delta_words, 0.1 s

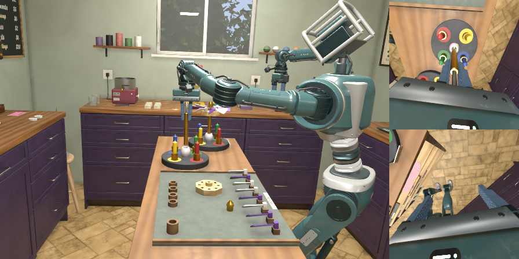R 454 228 1725, 0 100 0, 58 0 81, 110. L -24 287 1353, 2 100 -1, -99 2 12, 17. Base. Camera 1368, 1 24 97, 100 -4 0

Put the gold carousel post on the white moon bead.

R right 0 L down 2 tipaway 0 close 17 B500500500
